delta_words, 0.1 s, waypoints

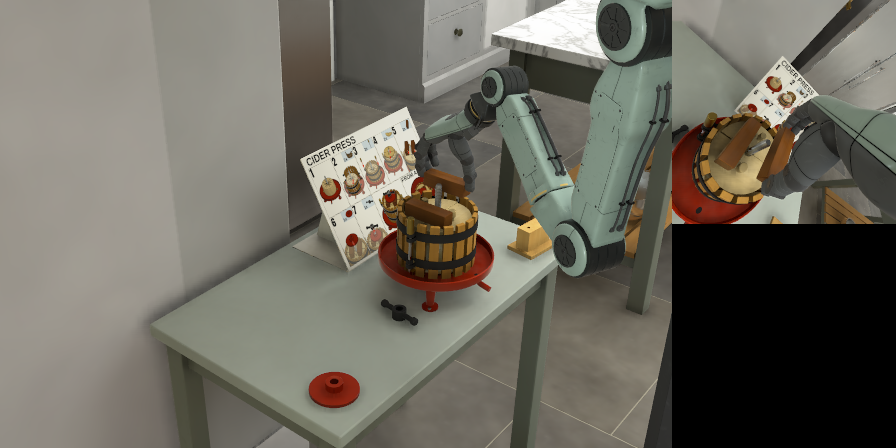R 217 825 1645, 8 99 10, -76 0 65, 96, tips 20 0 149, 27 115 150, 5 115 150, -16 110 145. Base. Camera 1072, -1 49 87, 100 2 0

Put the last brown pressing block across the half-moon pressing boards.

R down 11 near 1 tipaway 0 close 14t501516501i500491501m500495499r500501500 B500500500
